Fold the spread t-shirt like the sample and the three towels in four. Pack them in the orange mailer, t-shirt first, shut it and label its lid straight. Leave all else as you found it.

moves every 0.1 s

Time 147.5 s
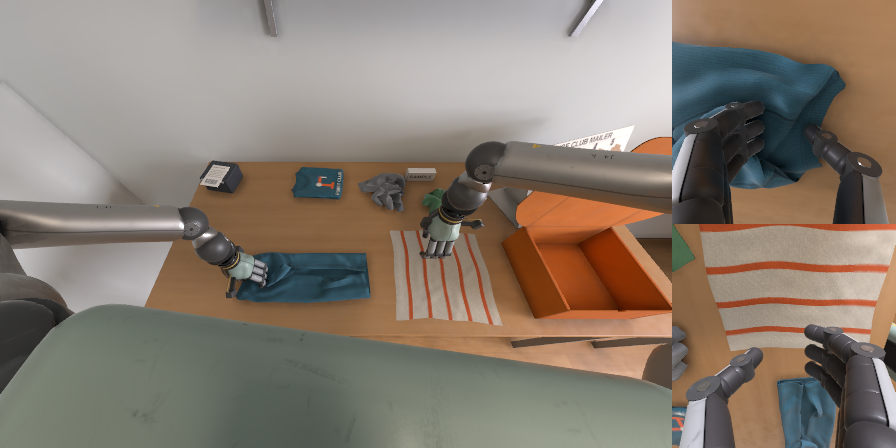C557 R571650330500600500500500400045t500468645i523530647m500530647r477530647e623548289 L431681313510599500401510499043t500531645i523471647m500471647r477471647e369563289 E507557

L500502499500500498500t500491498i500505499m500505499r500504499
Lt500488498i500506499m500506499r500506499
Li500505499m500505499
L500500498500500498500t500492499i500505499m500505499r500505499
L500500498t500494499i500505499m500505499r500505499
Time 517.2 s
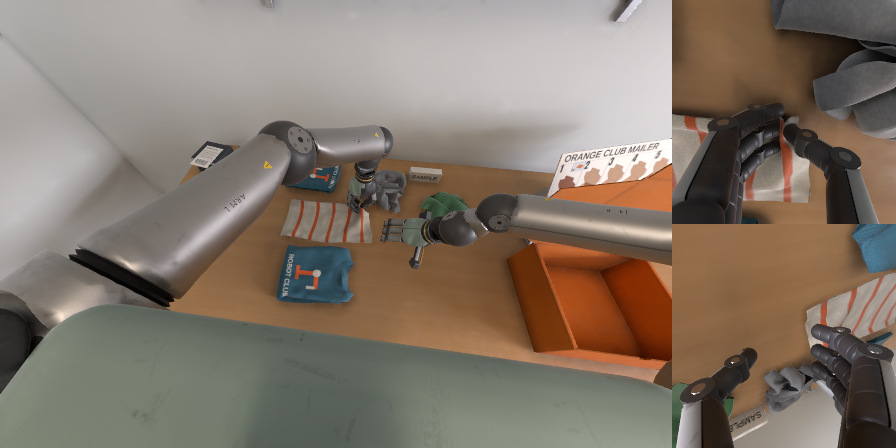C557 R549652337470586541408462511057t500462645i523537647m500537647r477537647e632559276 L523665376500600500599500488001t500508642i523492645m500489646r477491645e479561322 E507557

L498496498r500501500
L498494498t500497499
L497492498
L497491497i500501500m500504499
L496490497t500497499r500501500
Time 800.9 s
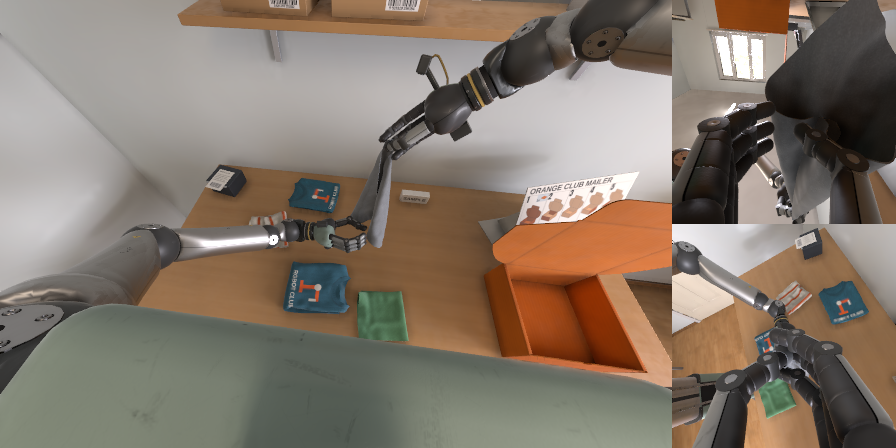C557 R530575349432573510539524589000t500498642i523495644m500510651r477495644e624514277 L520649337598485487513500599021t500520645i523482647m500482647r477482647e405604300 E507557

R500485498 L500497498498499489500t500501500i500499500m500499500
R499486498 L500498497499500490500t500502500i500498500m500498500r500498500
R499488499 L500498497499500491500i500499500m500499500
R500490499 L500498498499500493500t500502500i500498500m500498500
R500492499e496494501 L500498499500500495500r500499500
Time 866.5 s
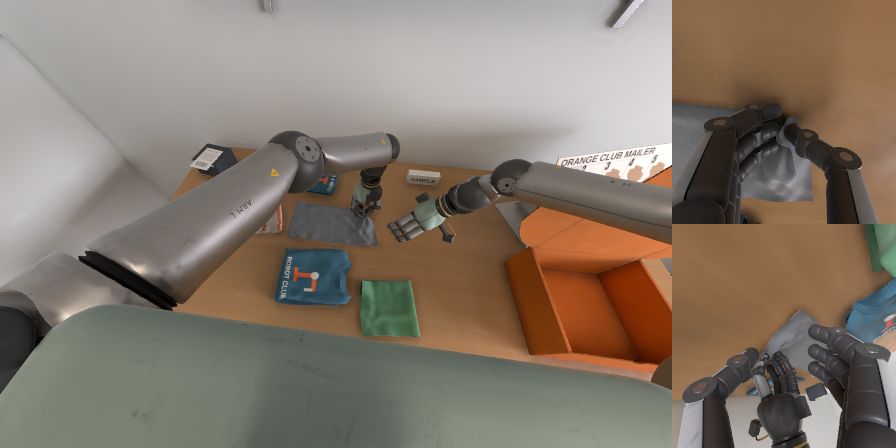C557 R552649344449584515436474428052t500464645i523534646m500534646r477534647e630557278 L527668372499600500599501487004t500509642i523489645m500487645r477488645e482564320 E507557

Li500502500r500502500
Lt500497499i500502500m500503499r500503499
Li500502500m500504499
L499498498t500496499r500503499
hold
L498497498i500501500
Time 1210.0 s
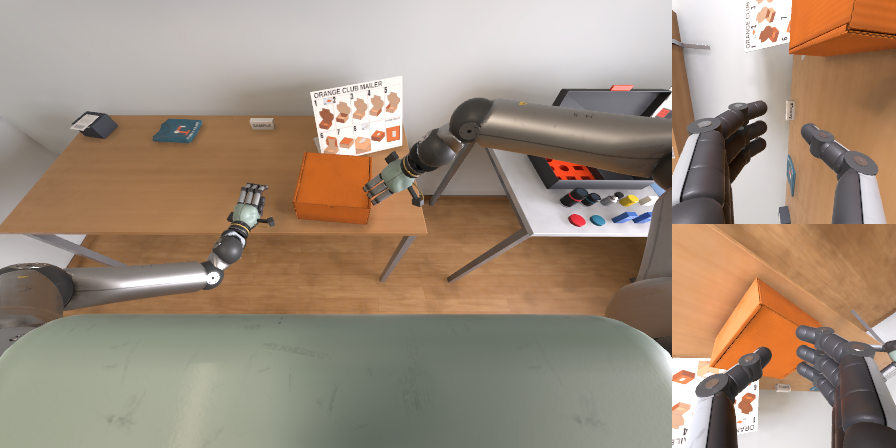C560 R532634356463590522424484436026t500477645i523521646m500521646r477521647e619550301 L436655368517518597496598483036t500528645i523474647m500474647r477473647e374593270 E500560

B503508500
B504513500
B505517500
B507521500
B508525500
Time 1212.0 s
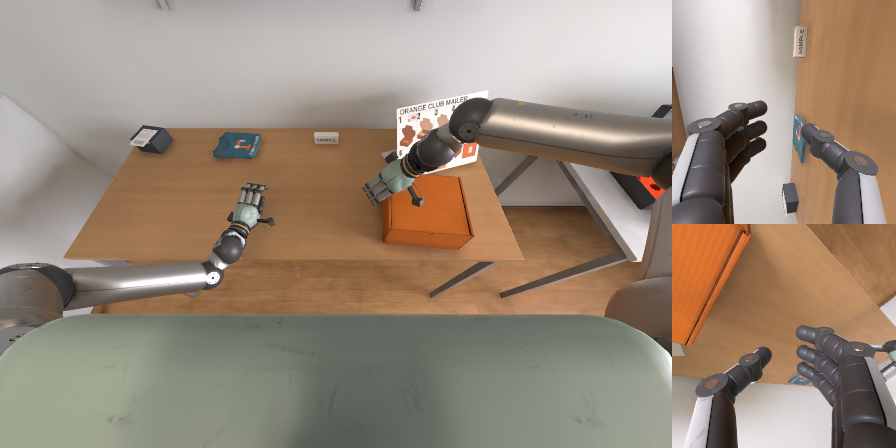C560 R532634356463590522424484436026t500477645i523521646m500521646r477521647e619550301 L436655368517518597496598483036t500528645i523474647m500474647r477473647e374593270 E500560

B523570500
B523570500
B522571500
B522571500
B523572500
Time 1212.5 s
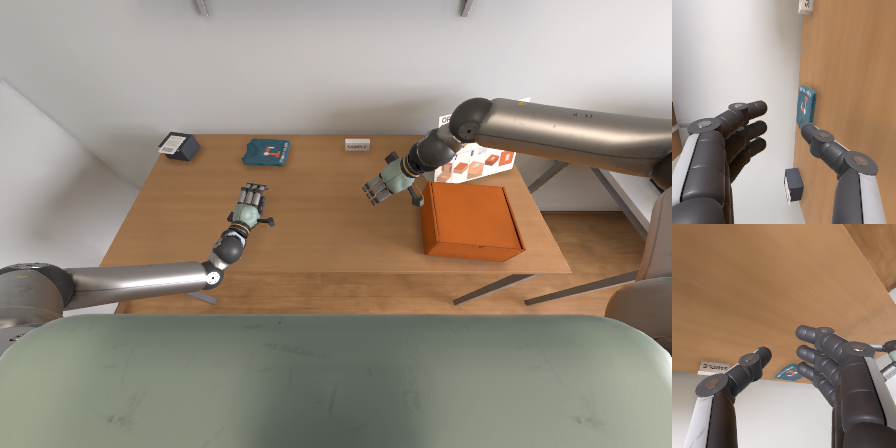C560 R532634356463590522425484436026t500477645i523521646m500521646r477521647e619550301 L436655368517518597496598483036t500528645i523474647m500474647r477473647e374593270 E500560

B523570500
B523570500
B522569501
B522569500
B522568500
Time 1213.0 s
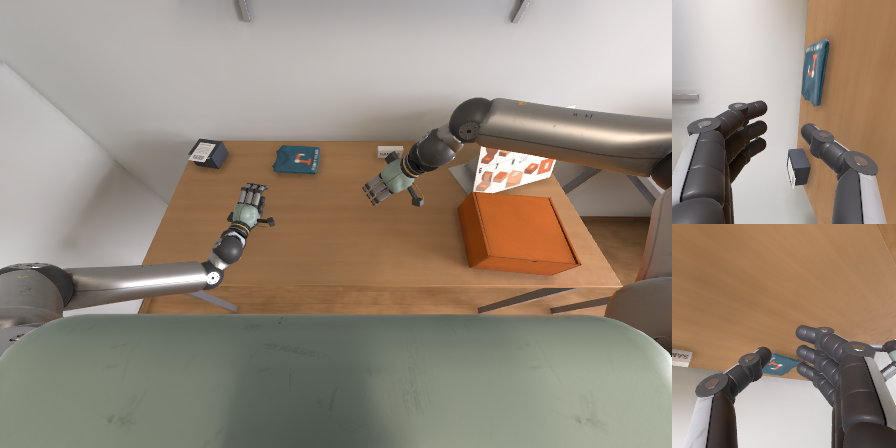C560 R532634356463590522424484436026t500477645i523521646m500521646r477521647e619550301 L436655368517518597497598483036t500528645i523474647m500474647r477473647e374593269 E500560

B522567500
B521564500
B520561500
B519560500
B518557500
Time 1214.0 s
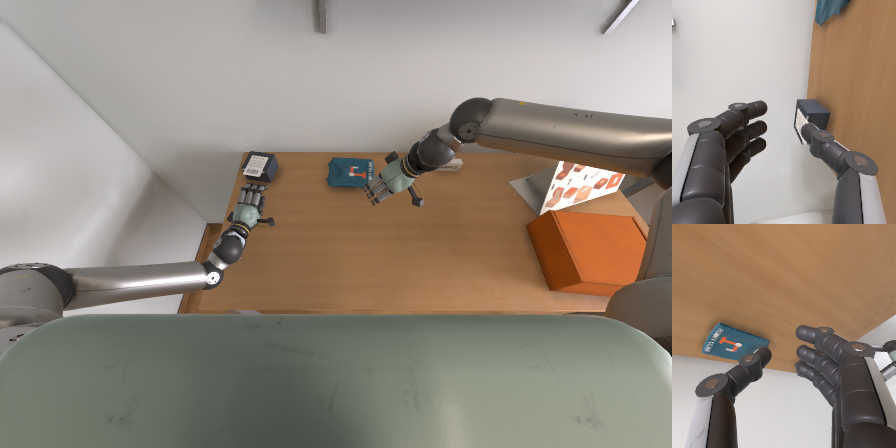C560 R533634356463590522424484436026t500477645i523521646m500521646r477521647e620550301 L436655368517518597497598483036t500528645i523474647m500474647r477473647e375593269 E500560

B513539500
B511535500
B510532500
B509527500
B508523500
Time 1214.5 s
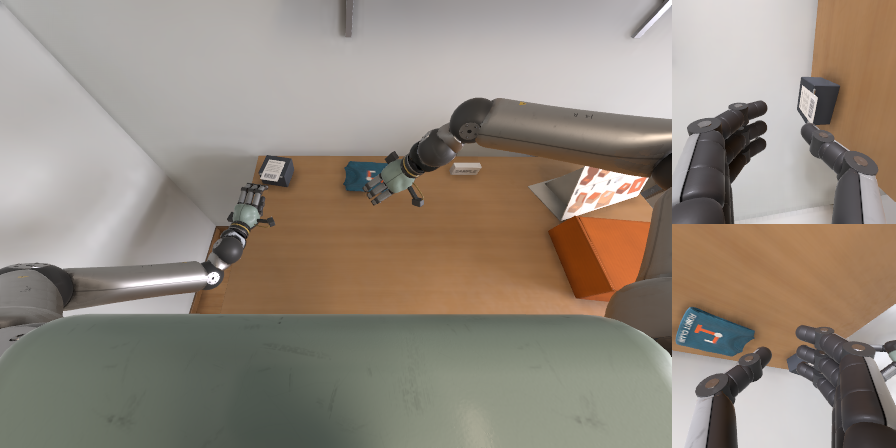C560 R533634356463590522424484436026t500477645i523521646m500521646r477521647e620550301 L436655368517518597497598483036t500528645i523474647m500474647r477473647e375593270 E500560

B506519500
B505515500
B504511500
B502507500
hold
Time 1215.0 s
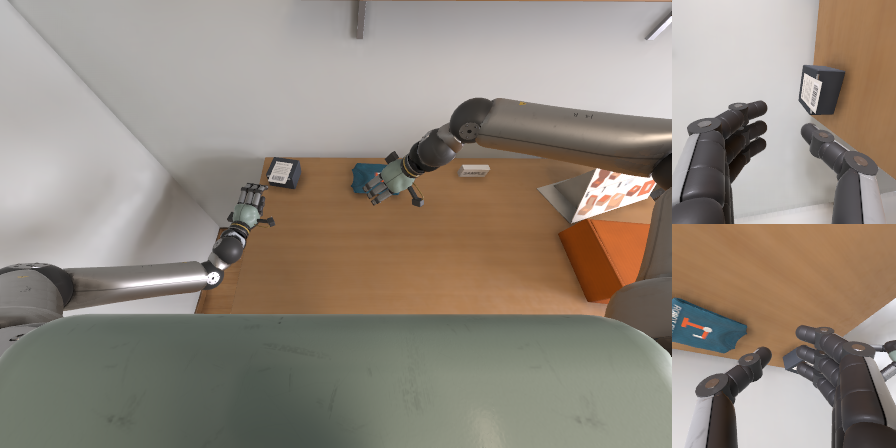C560 R533634356463590522424484436026t500477645i523521646m500521646r477521647e620550301 L436655367517518597497598483036t500528645i523474647m500474647r477473647e375593269 E500560

hold
hold
hold
hold
hold
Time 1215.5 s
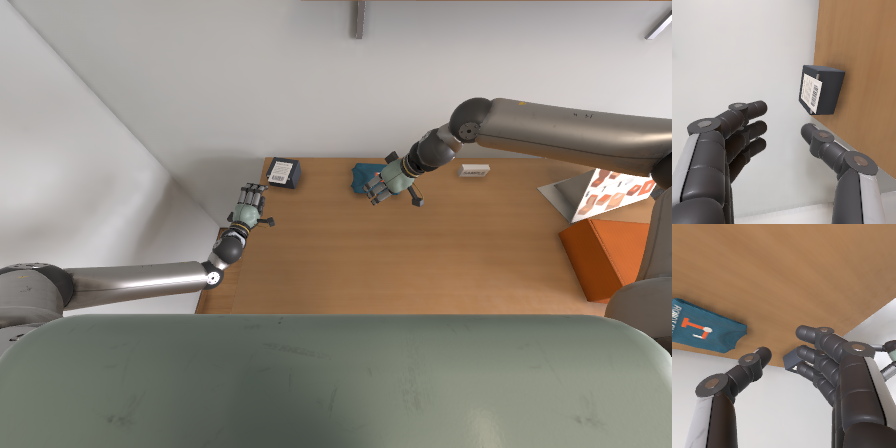C560 R532634356463590522424484436026t500477645i523521646m500521646r477521647e619550301 L436655368517518597496598483036t500528645i523474647m500474647r477473647e374593270 E500560

hold
hold
hold
L500504501
L499509503501500500500t500501500m500499500
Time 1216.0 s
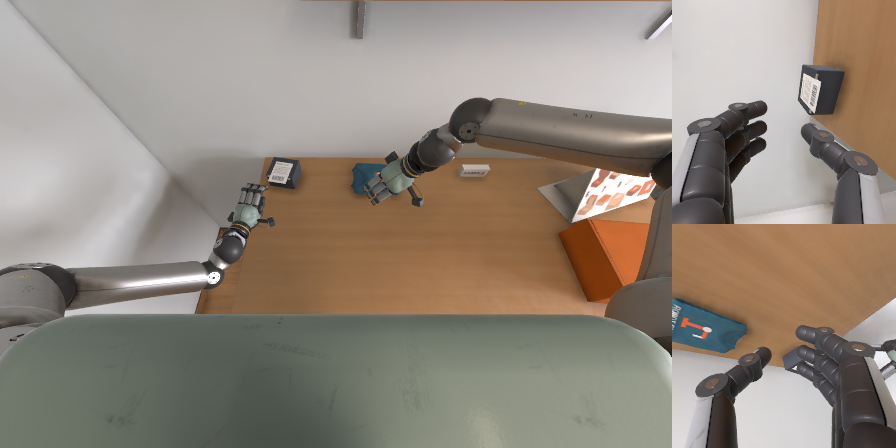C560 R532634356463590522425484436026t500477645i523521646m500521646r477521647e619550301 L436656368517517597497598483036t500528645i523474647m500474647r477473647e374593270 E500560

L498514506502500500500
L497517508502500499500i500499500
L498519510503500499500
L499520512503500499500t500501500r500499500
L499520514503500500500
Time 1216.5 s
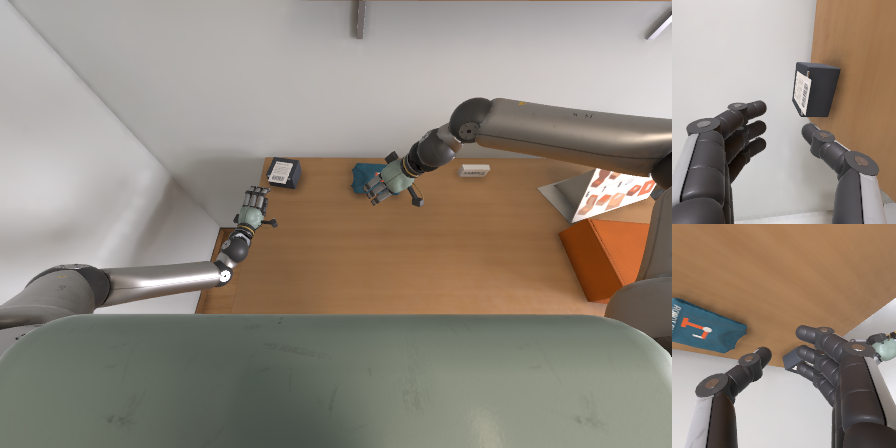C560 R532634356463590522424484436026t500477645i523521646m500521646r477521647e619550301 L435666374518512598498599488038t500529645i523473647m500473647r477473647e382601272 E500560

L499518515503500500500
L500516515502500499500
L502515515502500499500
L503515517503500500500e527515511
L503513518503500500500e530515512
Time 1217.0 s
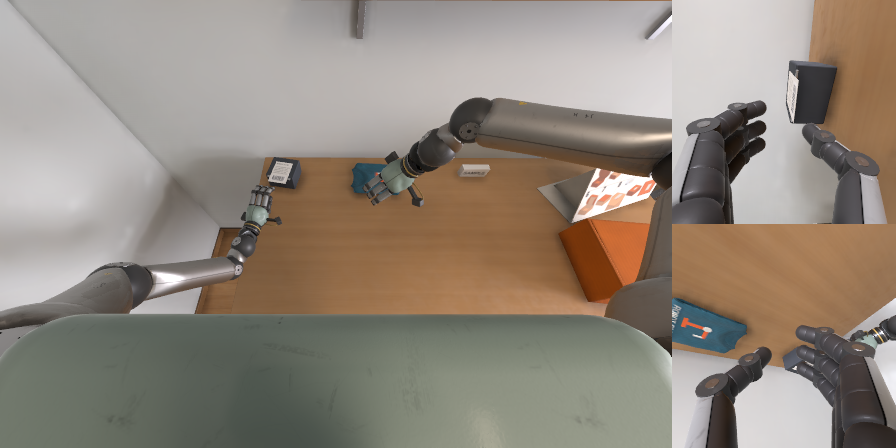C560 R532634356463590522424484436026t500477645i523521646m500521646r477521647e619550301 L435675384518507598499600493038t500529645i523473647m500473647r477473647e394610276 E500560

L503510518
L504509516502499499500
L503506513
L503504509501500500500
L500501505
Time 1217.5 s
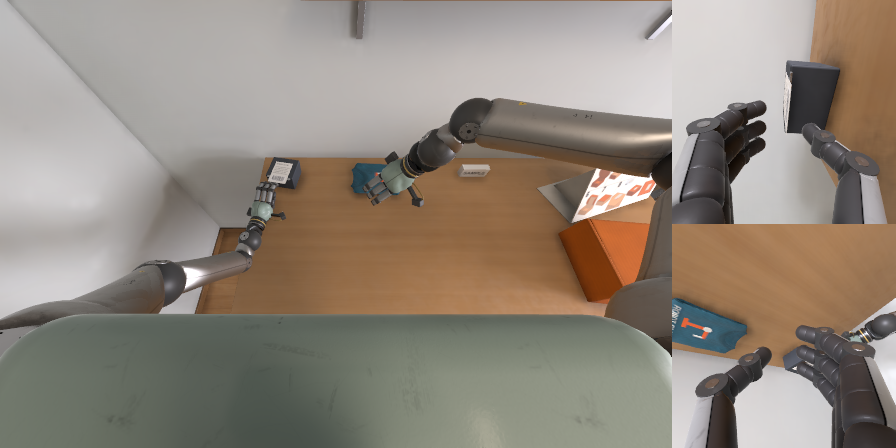C560 R532634356463590522424484436026t500477645i523521646m500521646r477521647e619550301 L436679391518504598500600496038t500529645i523473647m500473647r477473647e407616280 E500560

hold
hold
hold
L501499502
L502499505t500498500i500502500m500502500r500502500
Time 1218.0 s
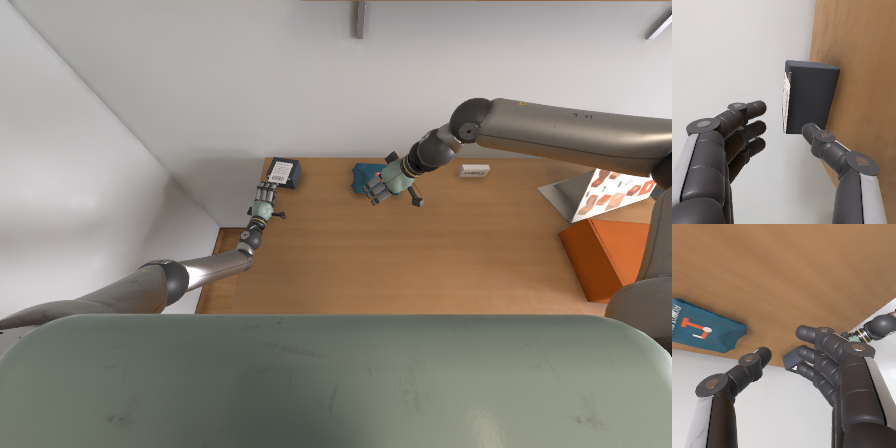C560 R532634356463590522424484436026t500477645i523521646m500521646r477521647e619550301 L437680392518504598499600496038t500529645i523473647m500473647r477473647e409617280 E500560

L504499508t500497500r500501500
L504500511t500493498i500504499m500503499r500503499
L503500513t500498500i500503500m500502500r500502500
L504500513500501500500t500498500
L504500513t500495499i500503500m500503500r500503500
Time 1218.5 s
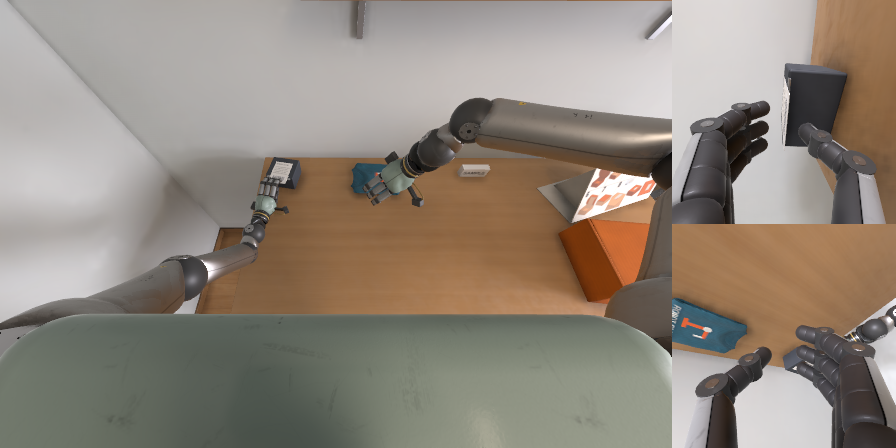C560 R532634356463590522424484436026t500477645i523521646m500521646r477521647e619550301 L439680400519504598499600496032t500525645i523477647m500476646r477475646e417618283 E500560

L504499512t500498500m500502500r500502500
L503499509t500499500i500501500m500501500r500501500
L502499505t500497499i500503499m500502499r500502499
L501499502t500500501i500501500m500501500r500502500
L500498499t500497500i500502500m500502500
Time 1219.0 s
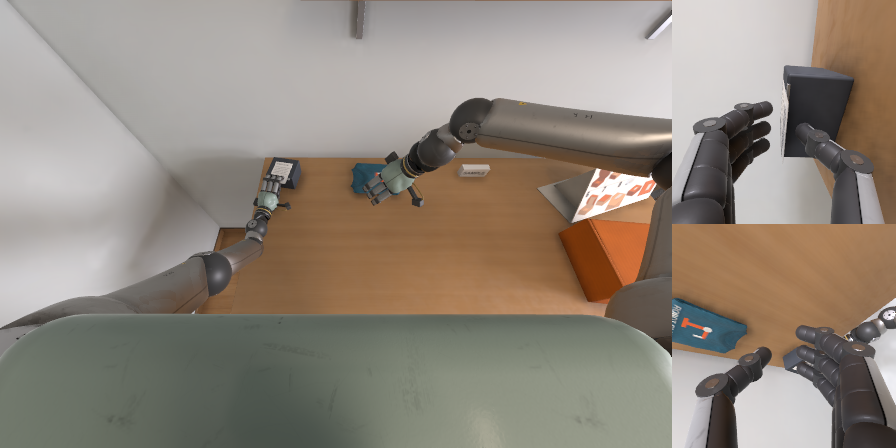C560 R532634356462590522424484436026t500477645i523521646m500521646r477521647e619550301 L440681404519504598499600496026t500522644i523479646m500478646r477478646e429619286 E500560

Lt500493498i500504499m500504499r500504499
Lt500501500i500499500m500500501r500501500
hold
Lr500499501
hold
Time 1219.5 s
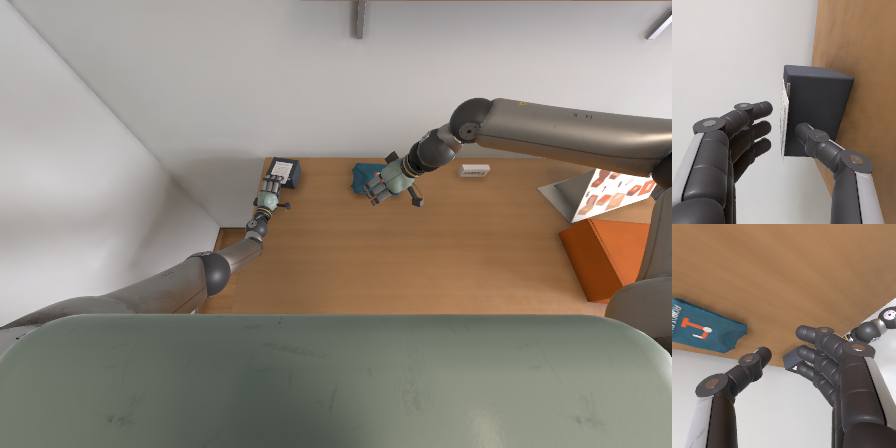C560 R532634356463590522424484436026t500477645i523521646m500521646r477521647e619550301 L440681404519504598499600496026t500522644i523479646m500479647r477479646e429619286 E500560

L499496498t500501501
hold
hold
L501498498
hold
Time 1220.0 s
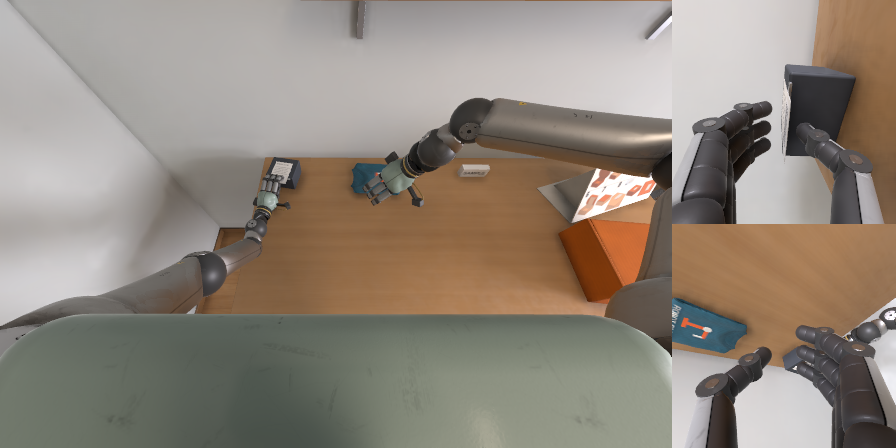C560 R532634356463590522424484436026t500477645i523521646m500521646r477521647e619550301 L440681404519504598499600496027t500523645i523479646m500478647r477479647e427619286 E500560

Lt500498500i500503500m500503499r500503500
L500499499t500497499i500501500r500502500
Lt500499500m500502500r500501500e509501501
Lt500496500i500503500m500504500r500503500
L499498499t500498500i500501500m500501500r500501500e503500501
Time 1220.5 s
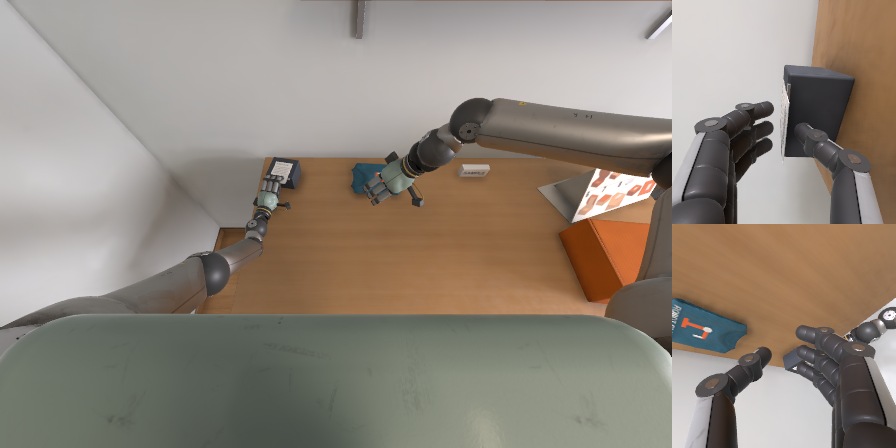C560 R532634356462590522425484436026t500477645i523521646m500521646r477521647e619550301 L440681404519504598499600496021t500520645i523481646m500482647r477481647e428619286 E500560

Lt500493498i500503499m500503499r500504499e504500501
L500498498t500498500i500501500m500502500r500502500
Lt500496500i500504500m500504500r500505500
Lt500498501i500503501
Li500504500
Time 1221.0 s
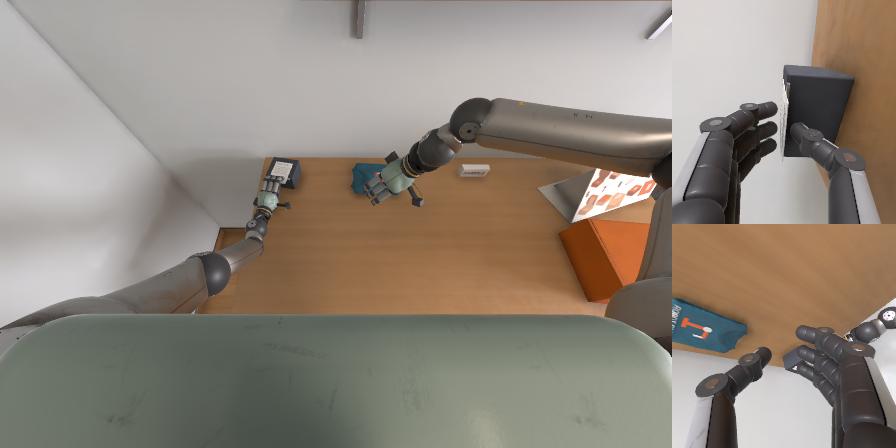C560 R532634356462590522425484436026t500477645i523521646m500521646r477521647e619550301 L440681404519504598499600496012t500516645i523485646m500486646r477486646e429619286 E500560

Lt500498500i500501500r500501500
Lt500493498i500503499m500504499r500503499
Lt500497500i500502500m500502500r500503500
Lt500499500i500501500m500500501r500501500
Lt500496499i500502500m500502500r500502500
Lt500500501i500502500m500501500r500501500
Lt500497501i500504501m500505500r500504501
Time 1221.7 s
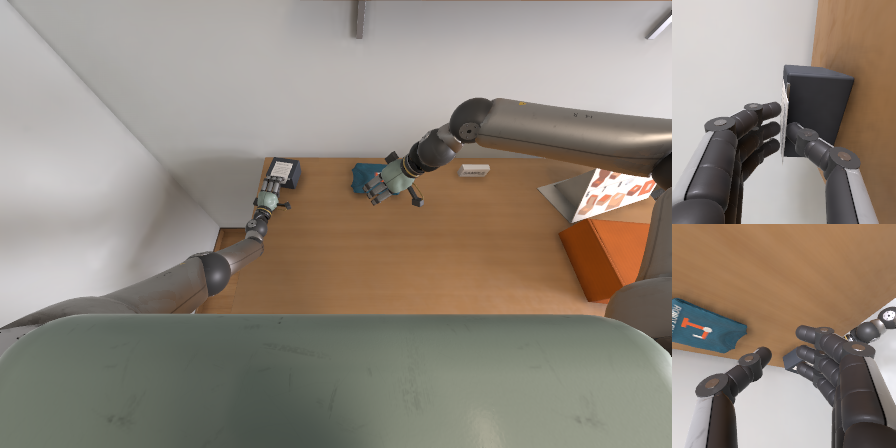C560 R532634356462590522424484436026t500477645i523521646m500521646r477521647e619550301 L440681404519504598499600496004t500511644i523488646m500489646r477490646e429619286 E500560

Lt500497501m500505500r500504500
Lt500496500i500504500r500505500
Lt500496500i500506500m500505500r500505500
Lt500496498i500502499m500502499r500502499
Lt500492496i500504498m500504498r500504498
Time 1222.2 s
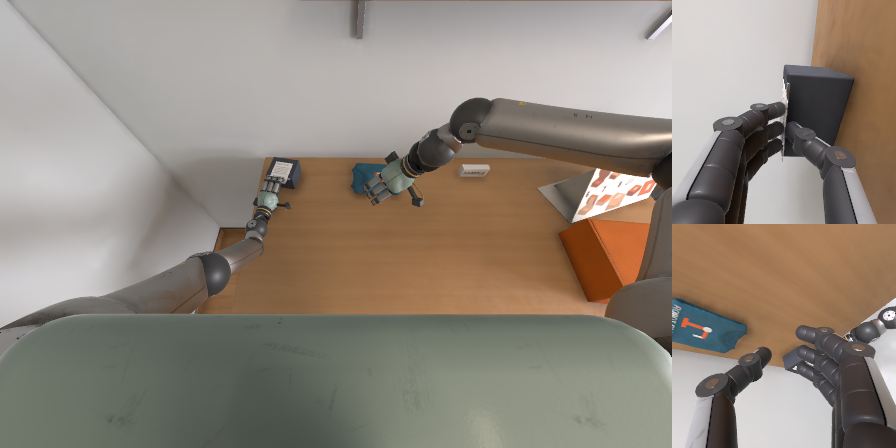C560 R532634356462590522424484436026t500477645i523521646m500521646r477521647e619550301 L440681404519504598499600496000t500509646i523493647m500493647r477493647e429619286 E500560

Lt500487493i500505497m500506497r500506497
Lr500506497
Li500506497m500507497r500507497
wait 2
L500497496i500505498
L499496495501500500500
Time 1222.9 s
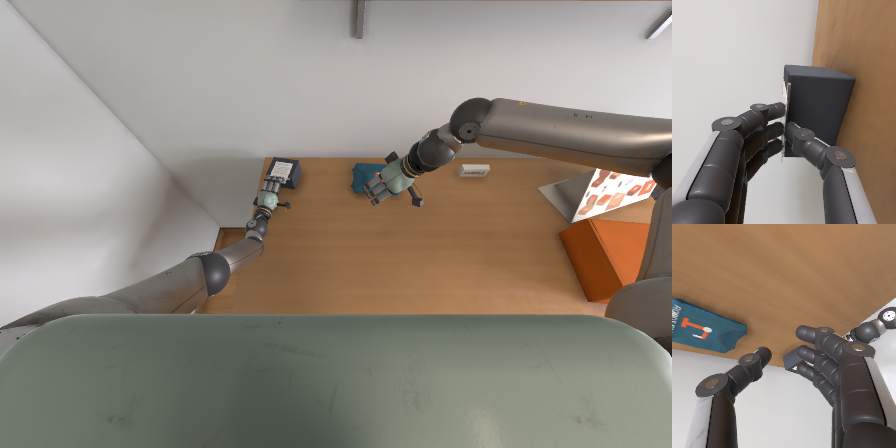C560 R532634356462590522425484436026t500477645i523521646m500521646r477521647e619550301 L440681404519504598499600496000t500507644i523494646m500493646r477494646e428619286 E500560

L499496493
L499496492502500499500t500490495m500507497
L498494492
L499494492502500500500
L497494492502500500500i500502500m500509497
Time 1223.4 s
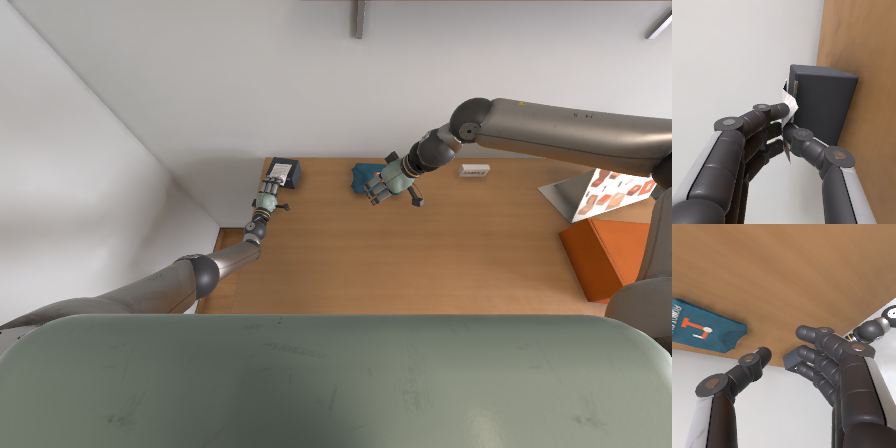C560 R532634356462590522424484436026t500477645i523521646m500521646r477521647e619550301 L439679401519501598500600499000t500505643i523496645m500492647r477496645e423619284 E500560

L499494492t500491496i500502499m500509496r500503499
L498493492501501500500
L499492493502501500500m500511495r500499500
L499493492502500499500
L499493493
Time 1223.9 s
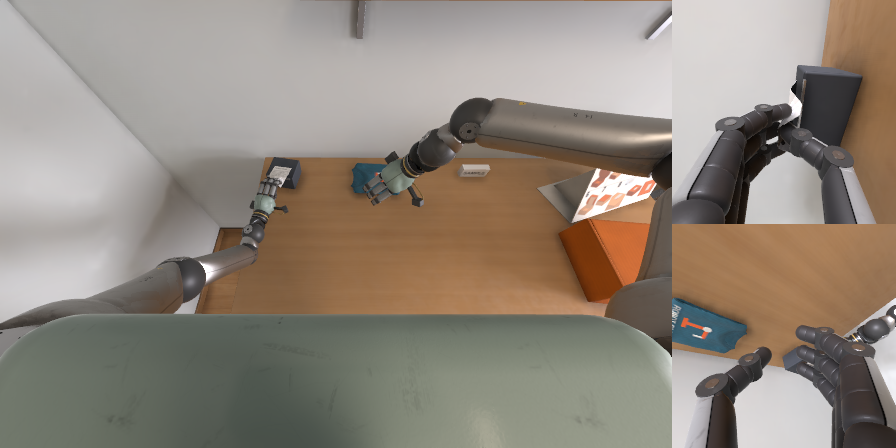C560 R532634356463590522425484436026t500477645i523521646m500521646r477521647e619550301 L439676398519498598500600502000t500504643i523498644m500491647r477498645e416618282 E500560

L499493493501500500500
L499492494502500500500
L499493494
L499493494502500500500m500513495r500500501
L499494495
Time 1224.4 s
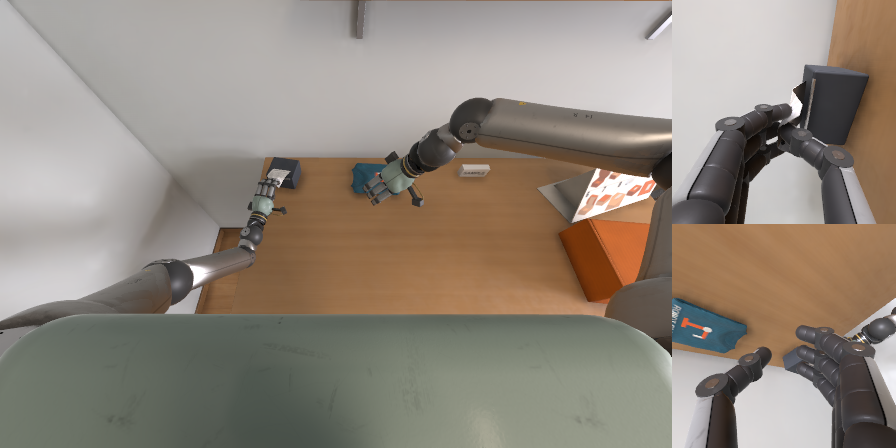C560 R532634356463590522424484436026t500477645i523521646m500521646r477521647e619550301 L438673395519495598501600505000t500504643i523498644m500491647r477498645e411617281 E500560

hold
L500497498
hold
hold
hold
Li500501500m500513494
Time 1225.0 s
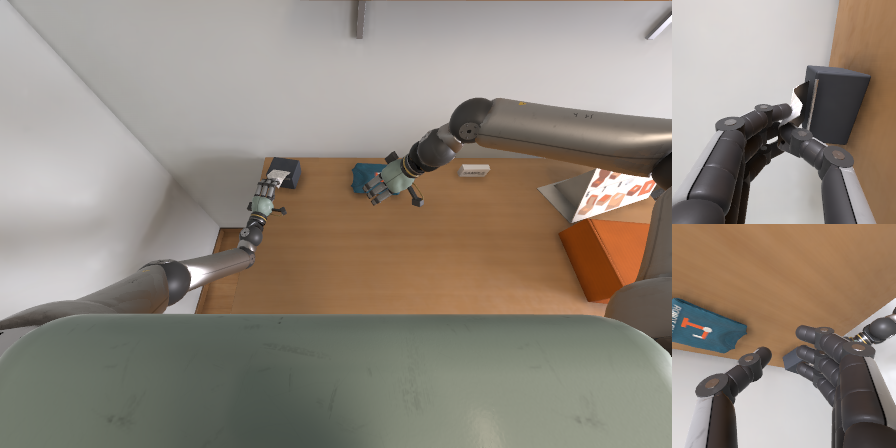C560 R532634356463590522424484436026t500477645i523521646m500521646r477521647e619550301 L438672394519495598501600505000t500504643i523498644m500492647r477498645e409617280 E500560

L500499499
L500500500
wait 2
Lt500492497m500514493
hold
L500498498
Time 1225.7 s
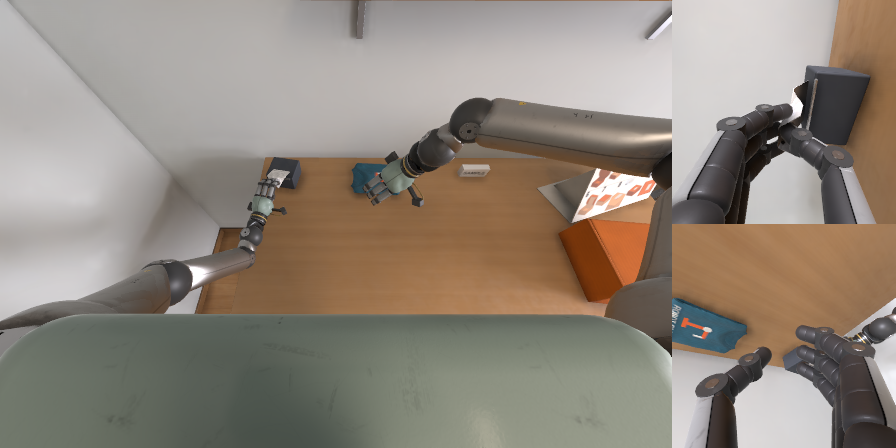C560 R532634356463590522424484436026t500477645i523521646m500521646r477521647e619550301 L438672394519495598501600505000t500505644i523499644m500492647r477498645e410617280 E500560

L500493496
L499487494
L499482492
L499479490i500501500m500515493
L499476488
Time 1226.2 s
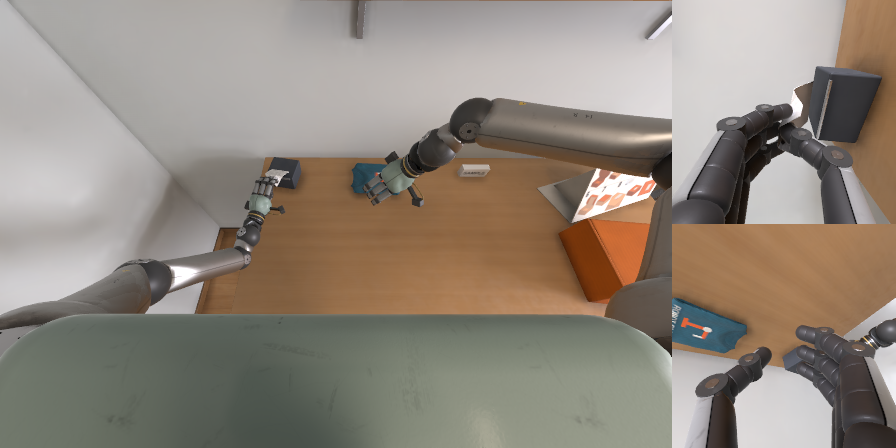C560 R532634356462590522425484436026t500477645i523521646m500521646r477521647e619550301 L438666391519495598501600505000t500504644i523499644m500492647r477498645e400612279 E500560

L500475486
L501477486500500500500
L501480486499500500500e482486498
L503482486499499500500e485487499
L505482486499498500500
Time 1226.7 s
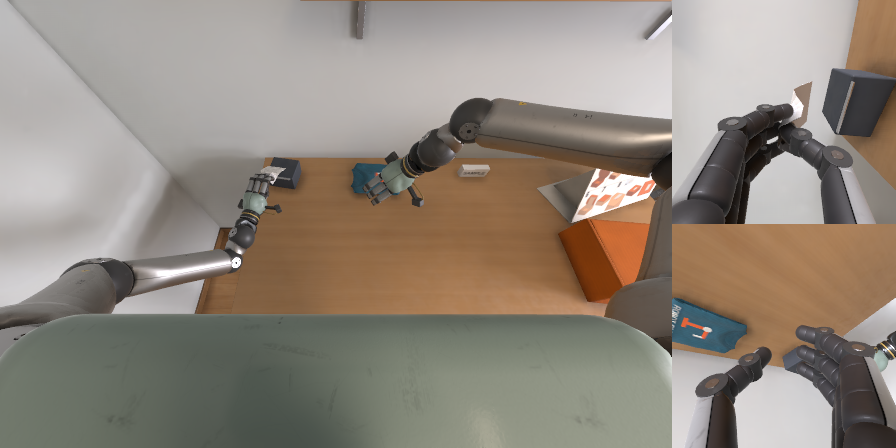C560 R532634356463590522424484436026t500477645i523521646m500521646r477521647e619550301 L438655385518496598501600504000t500504644i523500644m500492647r477498645e388604276 E500560

L509483485498498500500m500516492
L511482484498498500500
L514484484498498501500
L516485484498498501500
L519485483498498500500
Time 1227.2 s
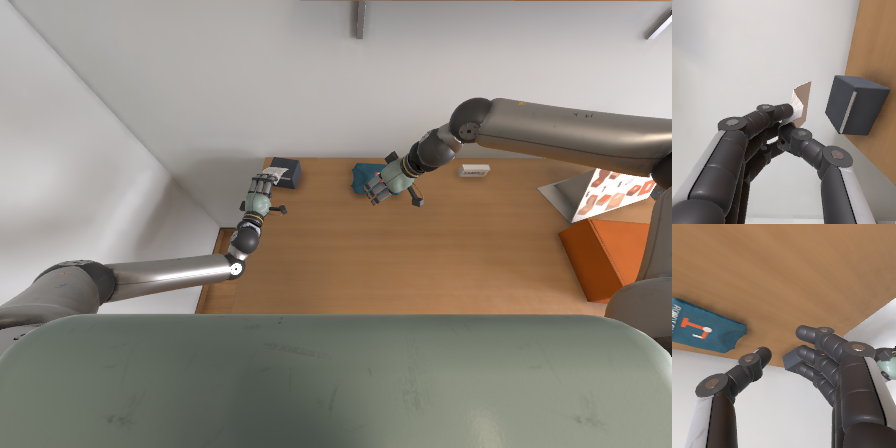C560 R532634356463590522425484436026t500477645i523521646m500521646r477521647e619550301 L445646376514501599500600499000t500504644i523500644m500492647r477498645e383601274 E500560

L522486483498498500500
L524488483498499500500
L526488482498498500500r500499501e510507504
L527489482498498500500
L529491482498498501500e516517498
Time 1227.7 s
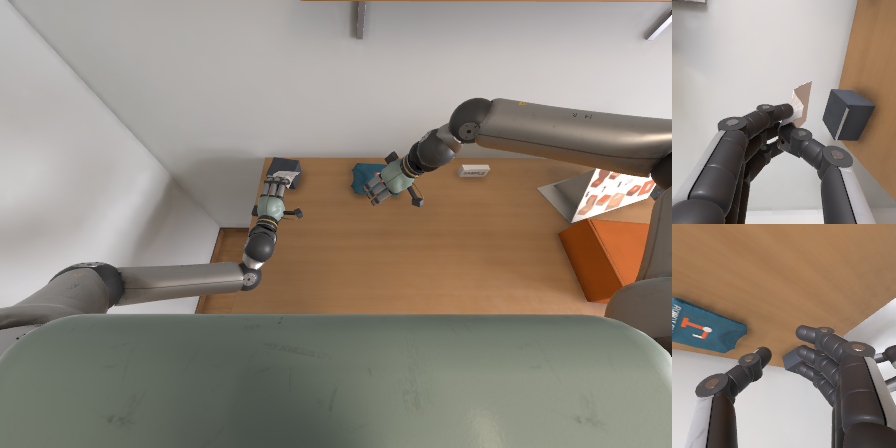C560 R532635356463590522424484436026t500477645i523521646m500521646r477521647e619550301 L458639367510506599500600494000t500504644i523500644m500492647r477497646e387605274 E500560

L528494482t500493497r500505498e519524489
L526495483499498500500e520525484
L520496487e518521485
L515497491499499500500e514516487
L508498495t500492496r500499500e508509492
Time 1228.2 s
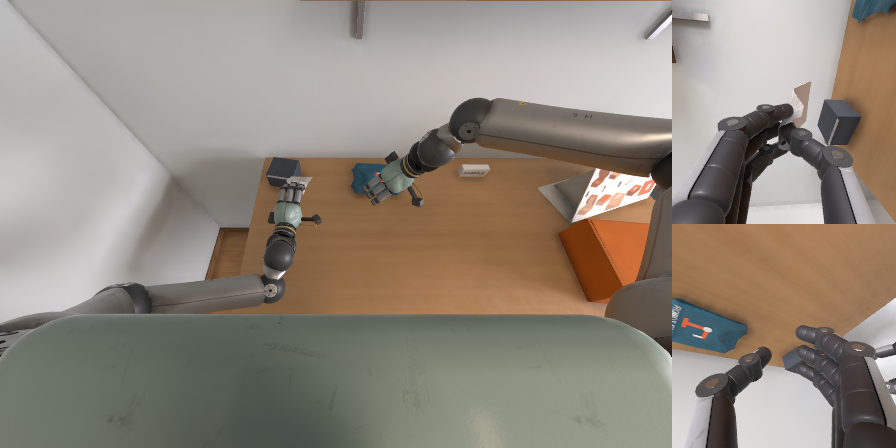C560 R532634356462590522424484436026t500477645i523521646m500521646r477521647e619550301 L470637360507509599499600491000t500505644i523500644m500492647r477501645e396616267 E500560

hold
hold
hold
hold
hold
B500498500
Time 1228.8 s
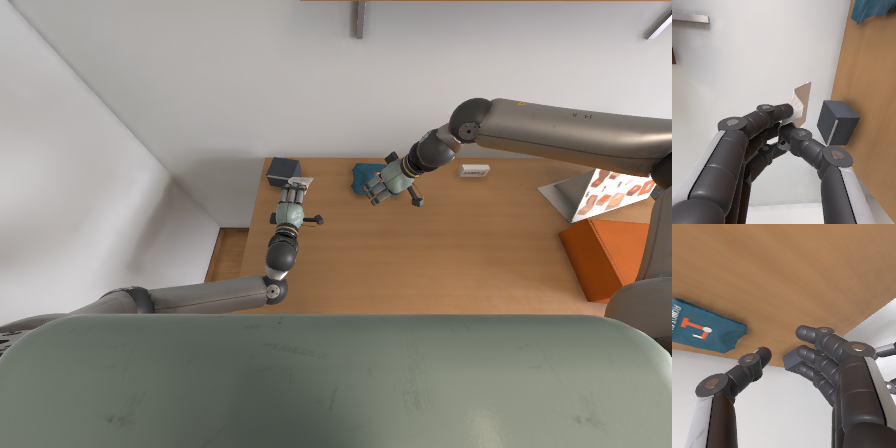C560 R532635356463590522425484436026t500477645i523521646m500521646r477521647e619550301 L470637359507509599499600491000t500504644i523500644m500492647r477500645e396617266 E500560

B499494500
B498489500
B497485500
B497481500
B496477500
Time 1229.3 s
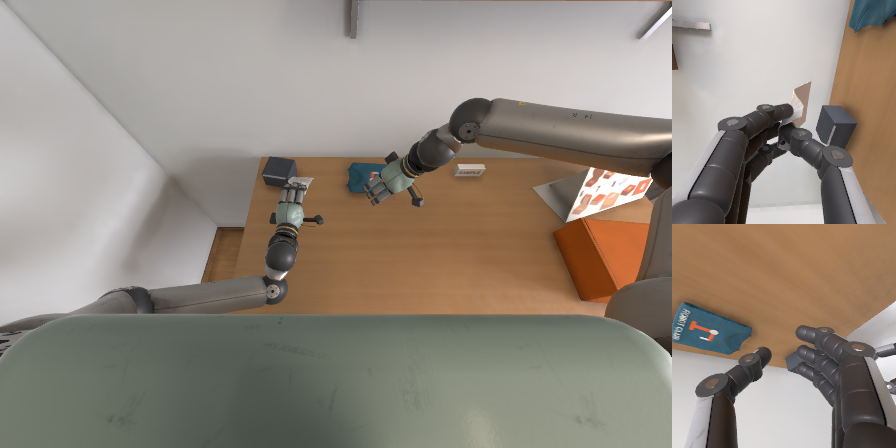C560 R532634356463590522424484436026t500477645i523521646m500521646r477521647e619550301 L471637359508509599499600491000t500504644i523500644m500492647r477500645e397617266 E500560

B495473500
B495469500
B495465500
B494461500
B493458500
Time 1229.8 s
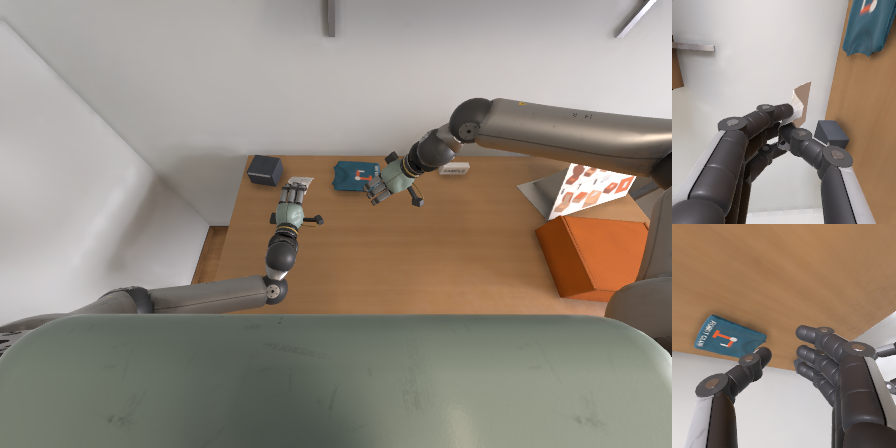C560 R532634356463590522424484436026t500477645i523521646m500521646r477521647e619550301 L471637359507509599499600491000t500504644i523500644m500492647r477500645e397617266 E500560

B492454500
B491452500
B491448500
B491445500
Lr500498501 B491442500
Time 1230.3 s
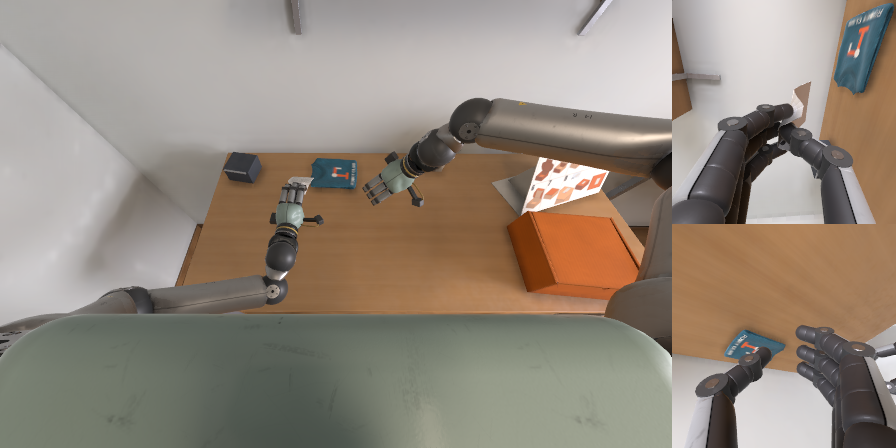C560 R532634356463590522424484436026t500477645i523521646m500521646r477521647e619550301 L471637359508509599500600491000t500504644i523500644m500492647r477500645e397617266 E500560

B490440500
B489437500
B489436500
B489433500
B489433500
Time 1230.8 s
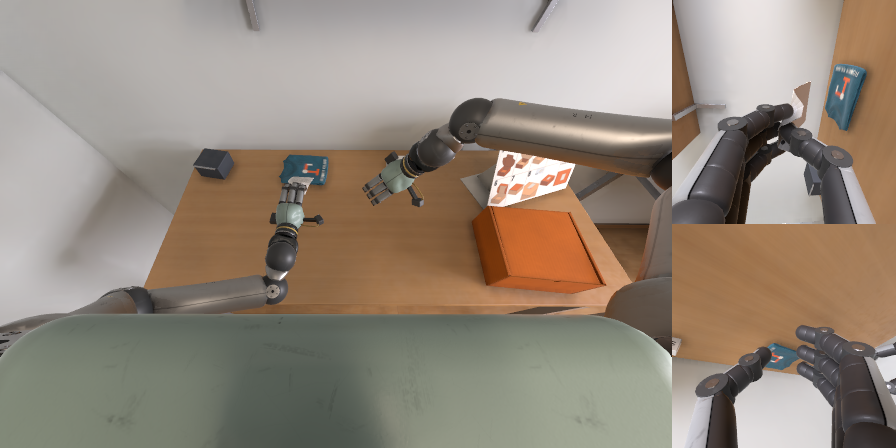C560 R532634356463590522424484436026t500477645i523521646m500521646r477521647e619550301 L471637359507509599499600491000t500504644i523500644m500492647r477498645e397617266 E500560

B488431500
B488430500
B488428500
B488428500
B488428500
